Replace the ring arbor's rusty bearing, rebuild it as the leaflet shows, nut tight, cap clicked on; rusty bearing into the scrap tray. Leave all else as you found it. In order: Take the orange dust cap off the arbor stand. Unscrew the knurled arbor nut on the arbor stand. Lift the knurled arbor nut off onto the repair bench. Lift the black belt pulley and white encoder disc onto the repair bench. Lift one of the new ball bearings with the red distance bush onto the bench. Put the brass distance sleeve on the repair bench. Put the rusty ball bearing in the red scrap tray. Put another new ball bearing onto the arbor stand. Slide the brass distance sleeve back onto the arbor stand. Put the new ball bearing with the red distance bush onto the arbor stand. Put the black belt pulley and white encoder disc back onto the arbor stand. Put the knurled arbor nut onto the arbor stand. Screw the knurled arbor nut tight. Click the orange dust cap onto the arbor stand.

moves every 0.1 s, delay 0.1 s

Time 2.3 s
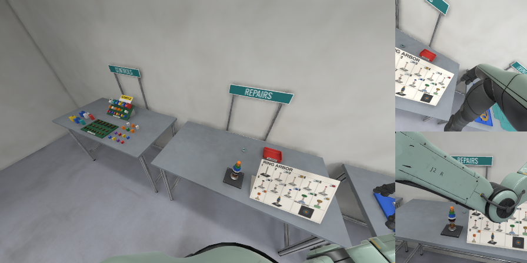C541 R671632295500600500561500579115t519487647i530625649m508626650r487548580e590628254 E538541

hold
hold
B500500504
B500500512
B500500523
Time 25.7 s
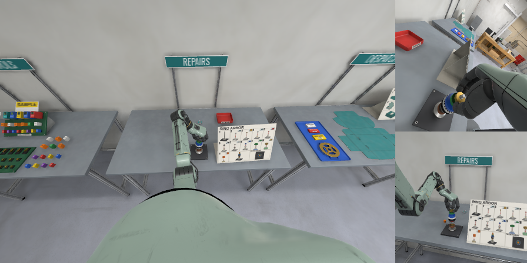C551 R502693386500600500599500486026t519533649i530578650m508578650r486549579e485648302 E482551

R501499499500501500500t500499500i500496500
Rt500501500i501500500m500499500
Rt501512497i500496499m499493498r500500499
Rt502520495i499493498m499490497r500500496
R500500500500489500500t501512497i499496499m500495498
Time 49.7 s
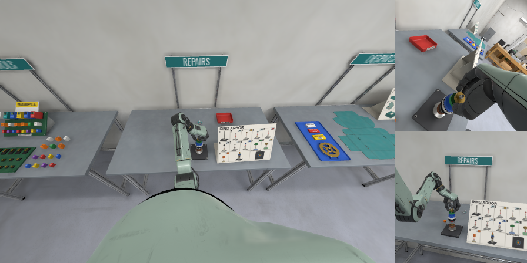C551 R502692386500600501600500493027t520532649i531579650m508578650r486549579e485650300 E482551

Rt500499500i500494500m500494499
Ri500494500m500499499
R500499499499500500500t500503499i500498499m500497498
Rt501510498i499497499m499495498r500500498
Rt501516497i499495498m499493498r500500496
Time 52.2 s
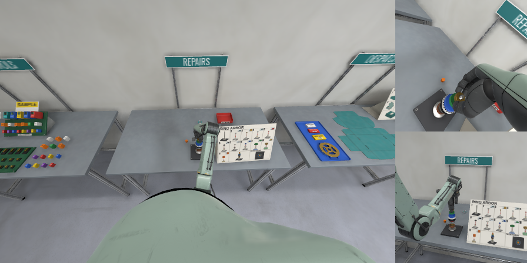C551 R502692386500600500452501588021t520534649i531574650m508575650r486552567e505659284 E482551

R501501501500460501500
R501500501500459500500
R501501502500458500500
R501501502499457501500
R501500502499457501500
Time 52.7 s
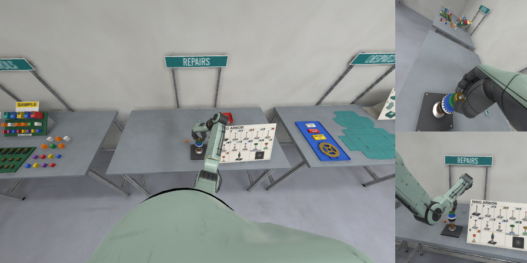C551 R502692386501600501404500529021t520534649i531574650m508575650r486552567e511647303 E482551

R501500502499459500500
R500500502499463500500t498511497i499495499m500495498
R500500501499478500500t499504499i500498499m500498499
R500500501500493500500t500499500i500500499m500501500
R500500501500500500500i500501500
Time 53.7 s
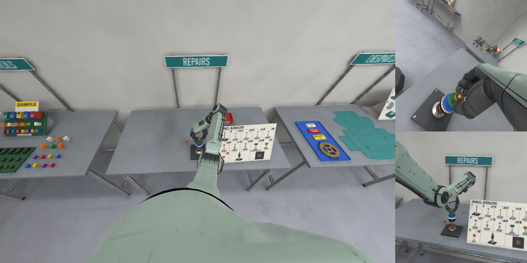C551 R502692386500600500400500504028t520531649i531578650m508578651r486552567e512644305 E482551

R500500499500543500500t499499500m500503499r500497508
R500500500500542500500i500501500r500498507
R499501500501541500500r500499505
R499501500501540500500t500501500r500500504
R500500499501538500500
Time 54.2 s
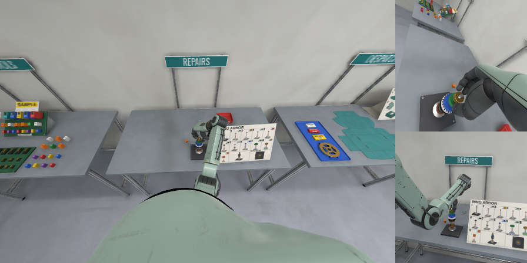C551 R502692386500600499433500574035t520529649i530583650m508583650r486548578e506658285 E482551

R500499500501536500500
R499500500500535499500
R500501500500535499500
R500501500500535499500
R499500500500534499500
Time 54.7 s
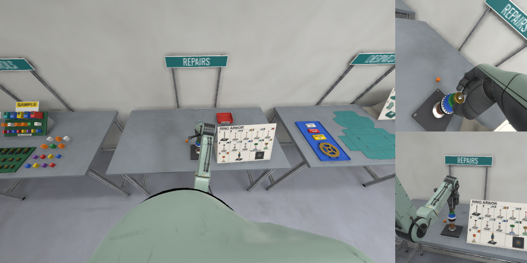C551 R502692386499600499495501600034t520529649i530583650m508583650r486548580e499663276 E482551

R499499500501534499500
R500500500500534499500
R500501500500535499500
R500501501500535499500
R499500501499536499500
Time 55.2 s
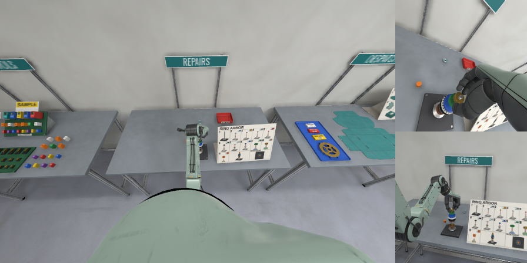C551 R502692386499600501557500582034t520529649i530583650m508583650r486548580e493662278 E482551

R499499500499538499500
R499500500499540499500
R500500500499542500500i500499500
R500500501499542500500t500504500i500496500m500497500
R500499501499541499500t500505500i500495500m500496500
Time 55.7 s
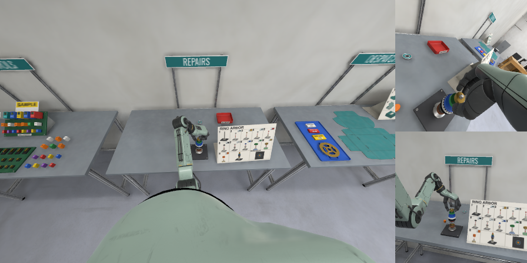C551 R502692386499600501598501521034t520530649i530582650m508583650r486548580e487653295 E482551

R500499500499531499500t500505500i500495500m500496500
R500499499499515499500t500505500i500495500m500496500
R500499499t500499500i500495500m500496500
Ri500494500m500496500
Rt500504499i500498499m500499499
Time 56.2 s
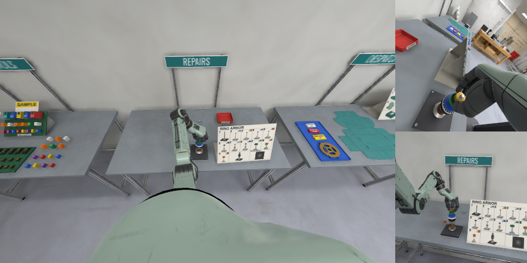C551 R502692386500600500599500485024t520533649i531575650m508577650r486548580e485648303 E482551

Rt500511498i499496499m500498499r500500498
Rt501514497i499496498m500497498r500500496
Rt501512497i499495498
R501500499500497500500t501512497i499494498m500495498r500500496
R501500500500483501500i499493498r500500497
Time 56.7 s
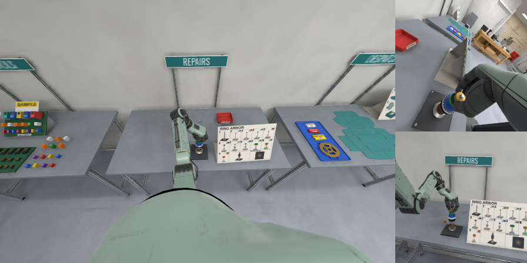C551 R502692386500600500599500486021t519536649i531575650m508577649r486548576e485648302 E482551

R501500500500468501500t501513497m500494498r500500497
R500499499500460500500t501515496i499492498r500501497
R500500500501457499500t501516496m500494498r500501497
R501500500501458500500r500501497
R501500500501460500500r500501497
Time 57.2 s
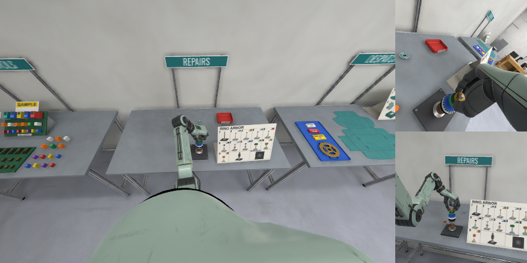C551 R502692386500600499583500555020t520535649i531574650m508576649r486550570e490659285 E482551

R501500500501462500500
R501500500501463500500
R501500500500464501500r500502499
R501500501500465501500
R501500501501466501500
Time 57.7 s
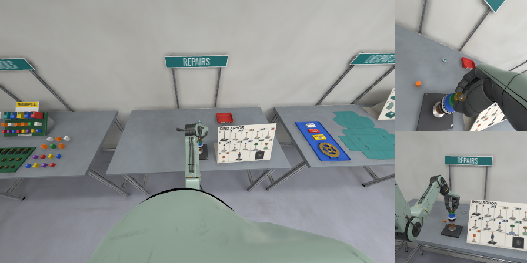C551 R502692386500600499534501594020t520535649i531574650m508575649r486551568e496663276 E482551

R501500500501466501500
R501500501501465500500
R501500501500465500500
R501500501500465501500
R501500501500464501500
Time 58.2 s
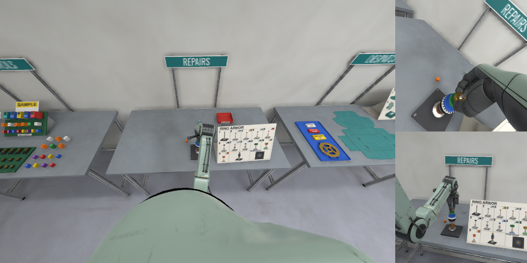C551 R502692386501600500470501595020t520535649i531574650m508575649r486552568e502661280 E482551

R501500501500463501500
R501500501499462501500
R501500502499460501500
R501500502500458501500
R500500501500457500500
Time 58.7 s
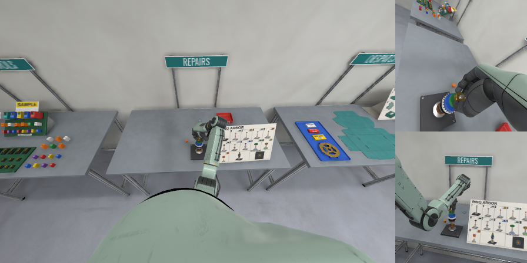C551 R502692386500600500410500544020t521536649i531574650m508575649r486552568e510652296 E482551

R500500501499457500500
R500500502499458501500
R500500502499460501500t499516495
R500500501500469500500t499508498i499496499m500497499
Rt500499500i500499500m500499500
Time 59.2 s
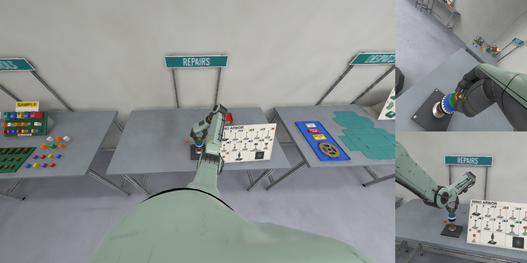C551 R502692386500600500404500473020t521536649i531575650m508576649r486552568e512635316 E482551

Ri500500499m500501500
R499500501499501500500i500500499
R500500501499511500500t499499500i500501500m500501500
R500500501500526500500m500501500
R500500499500536500500t500495500i499505500m500505500r500500501
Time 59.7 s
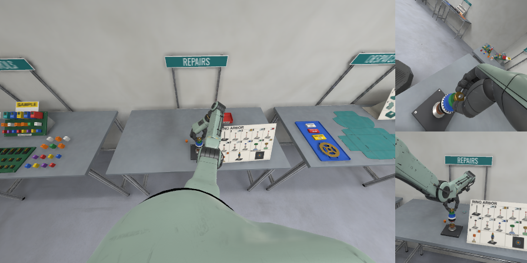C551 R502692386500600500401500489025t521533649i532578650m508577649r486552568e512639311 E482551

R500499499500540500500t499495499i499507499m500506500r500498505
R500500499501542500500m500504500r500499506
R499501500501543500500t499499500i500502500r500499506
R499501500500542500500r500499506
R499500500500541500500r500498505
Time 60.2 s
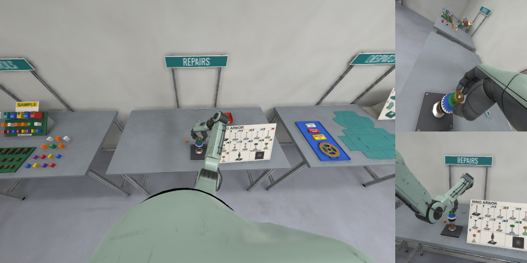C551 R502692387500600499417501556035t520529648i531584650m508583649r486551574e508655291 E482551

R499500499501539500500r500498504
R499500499501537500500
R500500500501536499500
R500500500501535499500
R499500500500534500500
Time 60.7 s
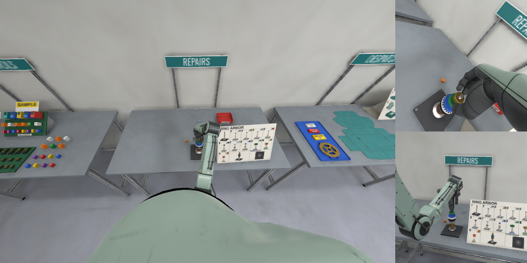C551 R502692386500600500476500597035t520529649i531583650m508583649r486548579e501662277 E482551

R499501500500534500500
R500500500500534499500
R500500500500534499500
R499500501500534499500
R499501500499534499500
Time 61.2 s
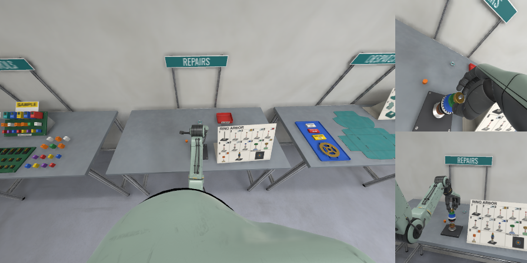C551 R502692386499600500539500592035t520529649i531583650m508583649r486548579e495663276 E482551

R499501500499536499500
R499500501499538499500
R500500500499539499500
R500500500499540499500
R499500500499541499500t500503500i500498500m500499500
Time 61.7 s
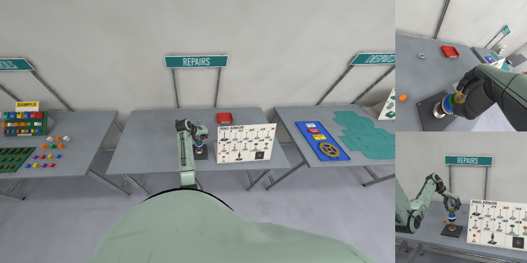C551 R502692386499600501593501537035t520529649i531583650m508583649r486548579e488657288 E482551

R499499500499542499500t500506500i500495500m500496501
R499499500499538500500
R500499500499523500500t500505500i500495500m500495500
Rt500499500i500495500m500494500
R501499499499501500500i500495500m500494500
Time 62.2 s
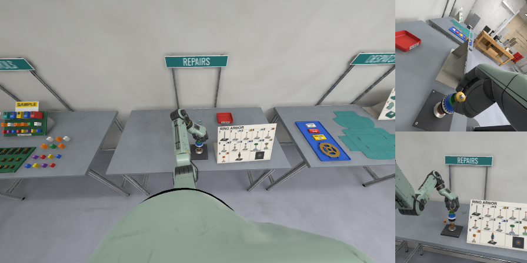C551 R502692386500600501599500486025t520534649i531577650m508578650r486548579e485648302 E482551

Ri500495500m500500499
Rt500506499i500499500m500498499
Rt500513497i499498499m500496498r500500498
Rt500514497i499497498m500494498r500500496
Ri499495498
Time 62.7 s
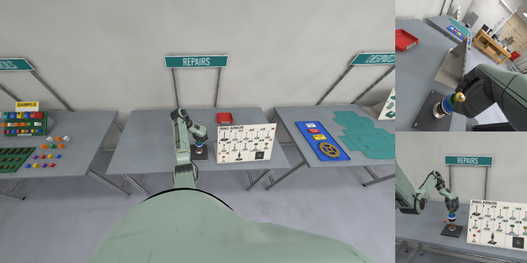C551 R502692386500600500599500486022t520535649i531575650m509576650r486548577e485648302 E482551

R500499500500491500500t501514496i499494498m499492497r500500496
R500500500500475500500r500500497
R500499500500464500500r500500497
R500499499500461500500t500515496i499493498m500492497r500501497
R500500500501461500500t500517495i499492497m500491496r500501497
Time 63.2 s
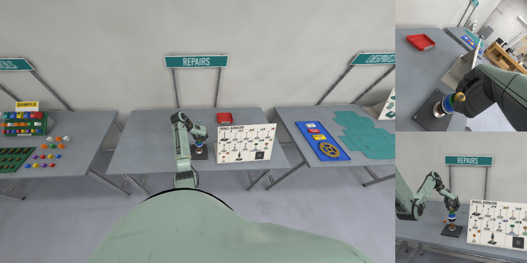C551 R502692386500600499595500533021t521535649i531575650m508576650r486549572e488656291 E482551

R501500500501461500500t500519494i499491497m500490496r500501497
R501499500501462500500t500520494r500501497
R500499500501463500500r500501498
R501500500501464501500r500502498
R501500500501465501500
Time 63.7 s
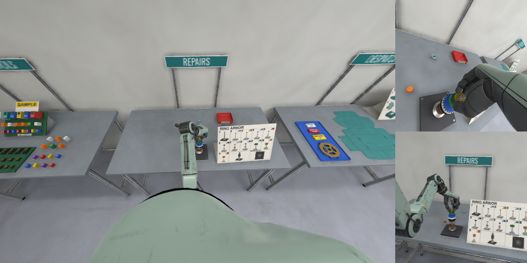C551 R502692386501600499555500583021t520535649i531574649m508575650r486550568e494663277 E482551

R501499500500466501500
R501500500500466501500
R501500500501465501500
R501499500501465501500
R501500501500466501500
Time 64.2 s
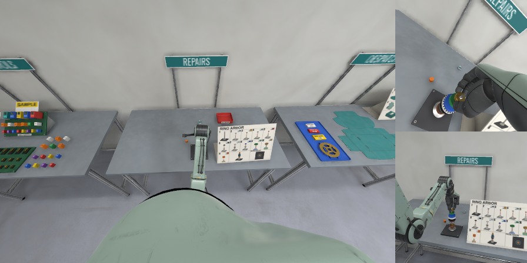C551 R502692386501600500492500600021t520535648i531574649m508575650r486552567e500663276 E482551

R501500501500466501500
R501500501500464501500
R501500501499462501500
R501500501499461501500
R501498501499467501500
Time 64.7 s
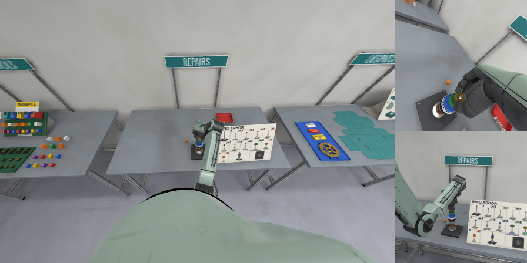C551 R502692386501600500431500572021t520535648i531574649m508576650r486552567e507656289 E482551

R501496501500483501500
R500495501500495500500
hold
R500497501
hold
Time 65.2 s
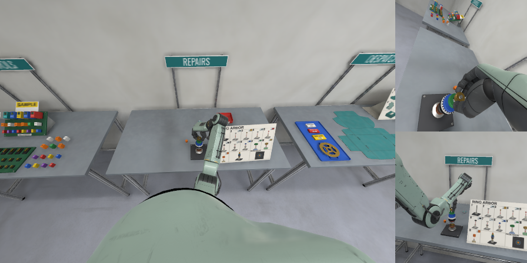C551 R502691386500600500416500554021t520535648i531574649m508576650r486552567e509654293 E482551

hold
R501486501
R500473501
R495469501500503500500
R489475500499507500500
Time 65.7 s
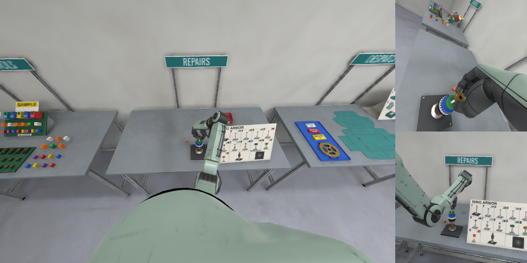C551 R501682386500600501417500556021t519535648i531574649m508576650r486552567e509653295 E482551

R481490499499512500500
R474506499500515501500i498492498m499489495
R471523499500517500500
R472535499500517500500
R474542499500516500500
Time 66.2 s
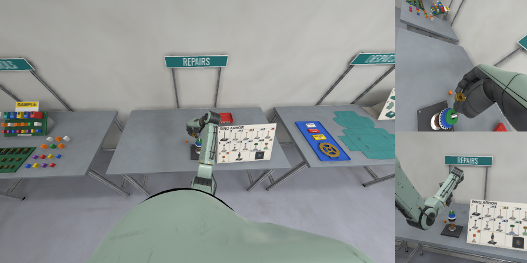C551 R488688386500600499436501577021t519535648i531574650m508576650r486552567e501658286 E482551

R476545499501515500500
R477546499501515500500
R477546499501514500500
R478545499501513500500
R481545499501512500500
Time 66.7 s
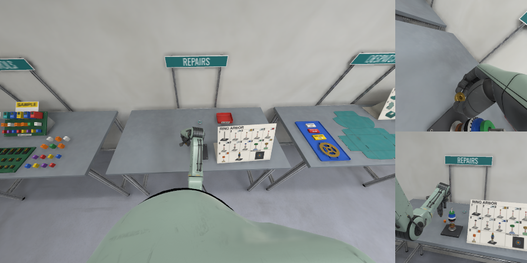C551 R477710386500600499457501590021t519535648i531574650m508576650r486552567e494663276 E482551

R484545499501510500500
R487543499501508500500
R492536499
R498528499501502500500
R500518500
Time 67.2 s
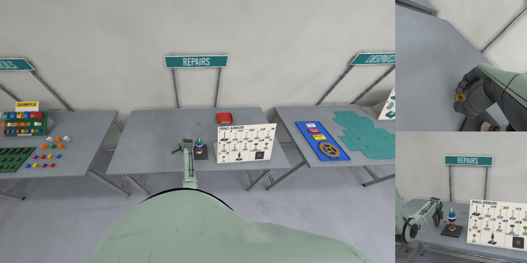C551 R470733386500600499471501596021t519535648i531574650m508576650r486552567e492664274 E482551

R500509500t502515496i499494498m500492497
R500503500t500505499i500498499m500497499
Rt500499500i500501500m500501500
hold
Rt500499500i500501500
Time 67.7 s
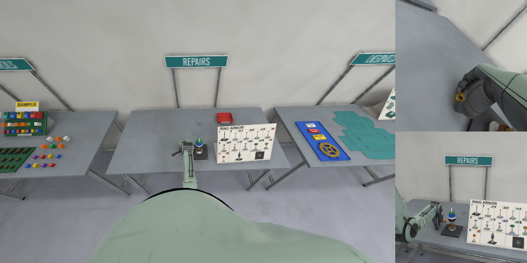C551 R470736386500600500471500596023t519534649i531575650m508577650r486552567e492663274 E482551

Ri500501500m500501500
Rt500497500i500503500m500503500
Rt500494500i500507500m500507500r500499503
Rt500493500i500507500r500499506
Rt500496500m500503500r500499506
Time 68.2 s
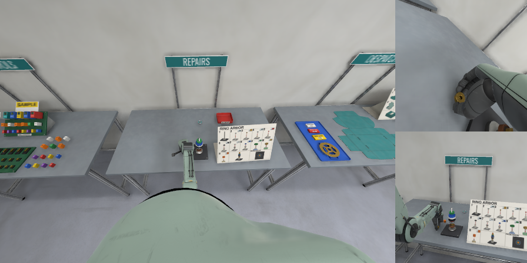C551 R470736386500600500471500596033t519529649i531580650m508582650r486551569e492663274 E482551

Rt501499500r500499507
Rr500499506
Rr500498505
Rt500501500
hold
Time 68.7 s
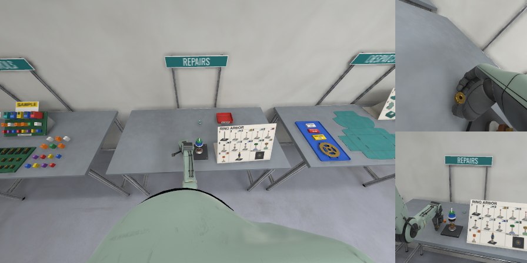C551 R470736386500600500471500596037t520527649i531583650m508584650r486548579e492663274 E482551

R500497500t500498500i500503500m500502500r500500501
R502486500t500494500i500506500m500506500
R506473501500502500500t500491500i500509500m500509500
R513462501500505500500t500489500i500510500m500511500
R520457500500507500500t500489500i500511500m500511500
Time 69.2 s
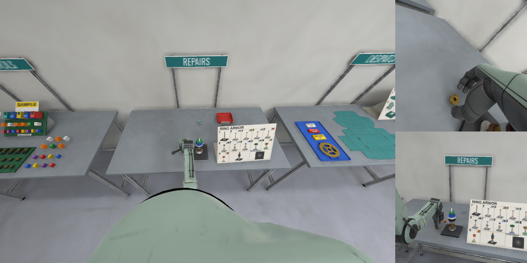C551 R473725386500600500474500597055t519519649i531592650m508593650r486548580e493664272 E482551

R526456500499508500500t500489500i500511500m500511500
R529456501499510499500t500493500
R529455502499510499500
R529456501499510500500
R529456501499510500500
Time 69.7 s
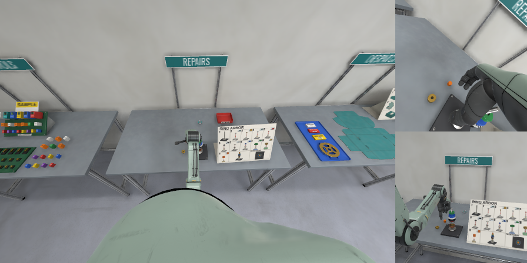C551 R488701386499600500492500600076t519509649i531603650m508604650r486548580e495664273 E482551

R529457501499510499500
R528461501500510499500
R525470501500509500500
R518489501499506500500
R510508501499504499500
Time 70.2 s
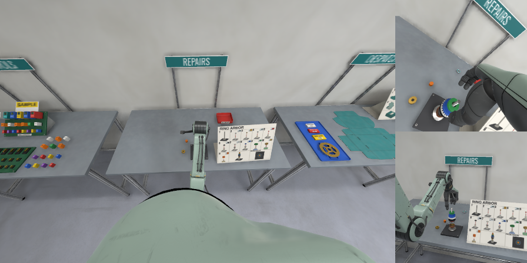C551 R501684387499600501508500600076t519509649i531603650m508604650r486548580e498662278 E482551

R504526500
R501538500
R500543500
R500542499
R500534499
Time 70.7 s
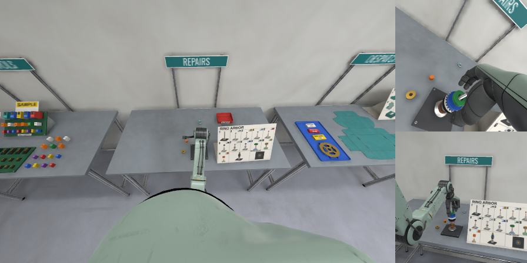C551 R502705386500600499510501600076t519509649i531603650m508604650r486548580e498664273 E482551

R500525499
R500514500
hold
hold
Rt500503500i500498500m500498500
Rt500506500i500495500m500495500
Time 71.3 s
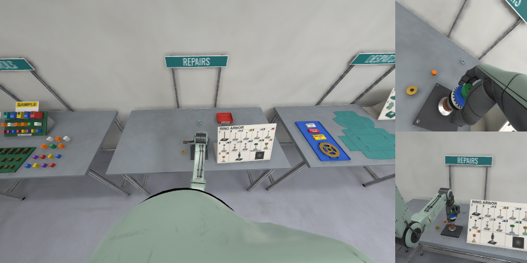C551 R502710386500600500510500600076t519509649i531603650m508604650r486548580e498664271 E482551

Rt500506500i500495500
Rt500505500i500495500m500495500
Rt500504500i500495500m500495500
Rt500504500i500495500m500495500
Ri500495500m500495500
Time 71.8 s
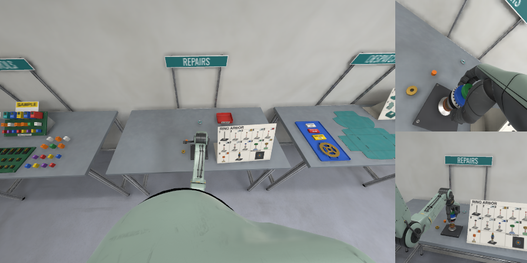C551 R502710386500600500510500600061t519516649i531596650m508596650r486548580e497664271 E482551

Rt500504500i500495500m500495500
Rt500504500i500495500m500495500
Rt500504500i500495500m500495500
Rt500504500i500495500m500495500
Rt500499500i500495500m500495500
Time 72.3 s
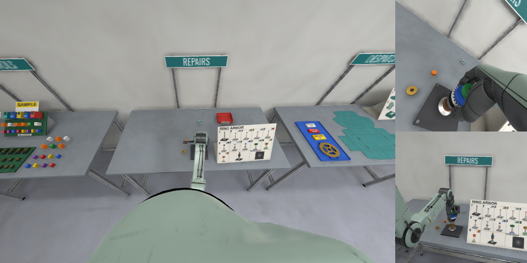C551 R502710386500600500510500600047t519521649i531587650m508587650r486548580e497664271 E482551

Ri500495500m500495500
Ri500501500m500494500
Rt500502500i500499500m500499500
Rt500507499i499497499m500498499r500500499
Rt501513498i499494499m500496498r500500496
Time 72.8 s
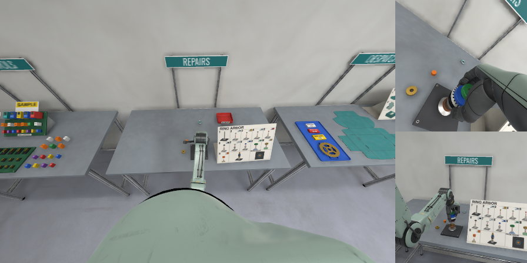C551 R502710386500600500510500600046t519520649i531585650m508584650r486548580e497664271 E482551

Rt501515498i499493499m500494498
Rm500494498r500500496
Ri499492499m500493498r500500497
Rr500500497
Rr500501497
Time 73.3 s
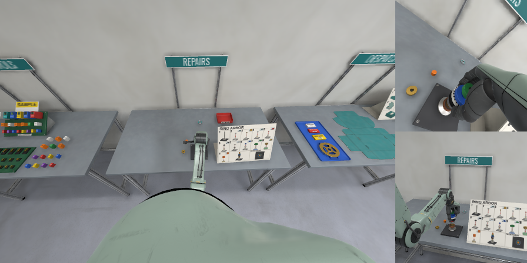C551 R502710386500600500510500600042t519523648i531584650m508583650r486549574e497665271 E482551

Rr500501497
R500497500
R500485500r500501497
R500471500
R500460500
